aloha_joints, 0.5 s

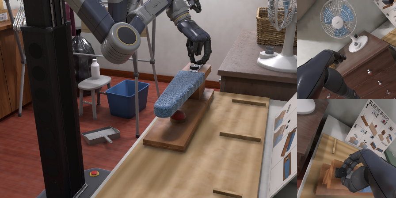R joints -2 47 -67 91 5 -107 83, 461 32 145, 0 0 -100, 95 -32 0, 15, tips 12 30 123, 24 65 125, 5 56 123, -10 43 56, -22 42 51. L joints 34 3 35 137 52 -103 -40, 323 356 243, 34 0 -94, -94 0 -34, 96, tips 15 12 123, 21 -106 124, 4 -106 125, -13 -107 122, -28 -104 102. Torso joints 640. Base. Camera 705 -1077 477, -33 86 -39, 93 36 -1
[0.591, 0.049, 0.612, 2.386, 0.906, -1.802, -0.696, 1.00, 0.015, 0.012, 0.123, 0.021, -0.106, 0.124, 0.004, -0.106, 0.125, -0.013, -0.107, 0.122, -0.028, -0.104, 0.102, -0.030, 0.812, -1.167, 1.593, 0.093, -1.865, 1.445, 0.16, 0.012, 0.030, 0.123, 0.024, 0.065, 0.125, 0.005, 0.056, 0.123, -0.010, 0.043, 0.056, -0.022, 0.042, 0.051, 0.640, 0.000, 0.000, 0.000]

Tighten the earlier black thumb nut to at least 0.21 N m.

[0.592, 0.050, 0.612, 2.387, 0.907, -1.804, -0.695, 1.00, 0.015, 0.012, 0.123, 0.021, -0.106, 0.124, 0.004, -0.106, 0.125, -0.013, -0.107, 0.122, -0.028, -0.104, 0.102, -0.053, 0.863, -1.127, 1.626, 0.132, -1.931, 1.433, 0.32, 0.012, 0.021, 0.124, 0.025, 0.075, 0.126, 0.005, 0.070, 0.124, -0.010, 0.042, 0.056, -0.021, 0.041, 0.052, 0.640, 0.000, 0.000, 0.001]
